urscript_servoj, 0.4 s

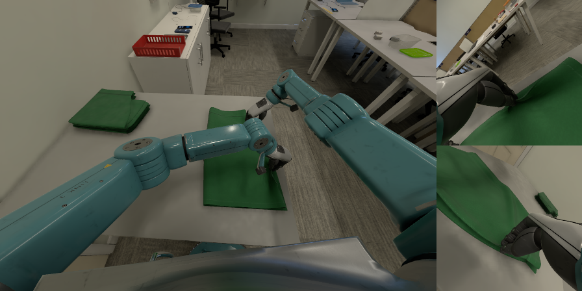R joints 79 13 -47 15 86 -85 -101, 614 -216 25, 0 0 -100, -7 100 0, 0, tips 15 37 126, 22 50 126, 3 51 127. L joints 72 -15 -87 66 66 -51 -8, 393 -238 25, 0 0 -100, -6 100 0, 0, tips 13 -43 125, 22 -48 125, 4 -48 126. Torso joints 257. Base. Head -6 54. Camera 161 -7 521, 58 -6 -81, -10 -100 0
servoj([1.3824, 0.2279, -0.8226, 0.2589, 1.4967, -1.4907, -1.7689]) # right
rq_move(255) # right
set_thumb([0.015, 0.037, 0.126]) # right
set_index([0.022, 0.050, 0.126]) # right
set_middle([0.003, 0.051, 0.127]) # right
servoj([1.2493, -0.2536, -1.5157, 1.1563, 1.1521, -0.8983, -0.1391]) # left
rq_move(255) # left
set_thumb([0.013, -0.043, 0.125]) # left
set_index([0.022, -0.048, 0.125]) # left
set_middle([0.004, -0.048, 0.126]) # left
set_torso([0.257])
set_base([0.000, 0.000, 0.0000])
set_head([-0.0997, 0.9481])

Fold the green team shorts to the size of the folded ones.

servoj([1.3812, 0.2363, -0.8207, 0.2649, 1.4961, -1.4953, -1.7700]) # right
set_thumb([0.016, 0.051, 0.121]) # right
set_index([0.020, 0.046, 0.123]) # right
set_middle([0.004, 0.049, 0.124]) # right
servoj([1.2494, -0.2680, -1.5142, 1.1382, 1.1538, -0.8977, -0.1436]) # left
set_thumb([0.016, -0.054, 0.121]) # left
set_index([0.021, -0.045, 0.124]) # left
set_middle([0.005, -0.047, 0.124]) # left
set_base([0.000, 0.000, -0.0004])
